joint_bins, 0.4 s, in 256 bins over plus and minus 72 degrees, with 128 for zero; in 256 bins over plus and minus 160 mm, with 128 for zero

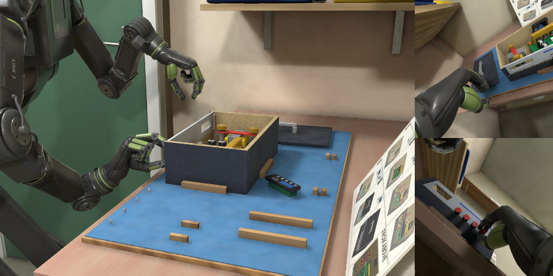R joints 6 42 -75 89 -108 -100 115, 364 -244 57, 96 -28 -1, 7 21 97, 8, tips 15 34 124, 24 57 126, 6 58 125, -10 42 57, -22 42 52. L joints 26 16 -46 129 0 -98 41, 420 40 137, 17 -3 -98, -97 17 -18, 18, tips 15 -31 124, 24 -63 126, 6 -63 125, -10 -40 66, -22 -39 59. Torso joints 428. Base. Camera 384 -1222 390, 7 95 -29, 100 -7 -1

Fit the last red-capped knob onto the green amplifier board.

128 128 128 128 128 128 128 16 128 122 130 129 131 129 128 133 130 128 128 129 128 128 128 128 128 128 128 128 128 128 47 128 128 128 128 128 128 128 128 128 128 128 128 128 128 128 128 128 128 128
